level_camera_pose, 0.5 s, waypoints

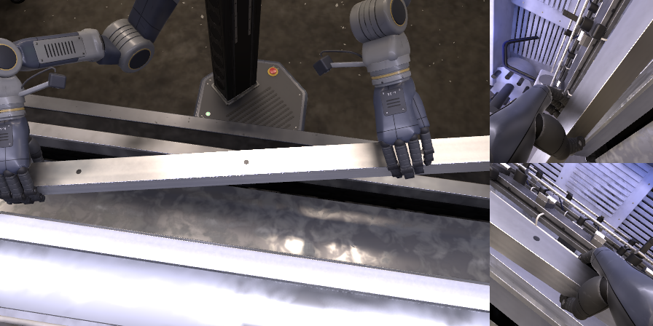R -376 791 251, 13 92 -37, 4 -38 -93, 28, tips 16 28 123, 20 73 124, 4 68 125, -12 72 122, -27 84 109. L 276 704 278, 44 84 -32, 13 29 95, 45, tips 15 -18 124, 21 -78 125, 4 -78 125, -12 -78 122, -27 -75 109. Camera 1988, 1 94 35, 100 -1 0
R406698313513592463504462407028t500500500i500500500m500500500r500500500l500500500 L569676320544584468513529595045t500500500i500500500m500500500r500500500l500500500

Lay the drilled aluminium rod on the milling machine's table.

R404697308517592463502462407013t503537485i500485497m501493497r500495499l500499500 L566670316548581467516529594030t498458484i499522495m501514496r500505499
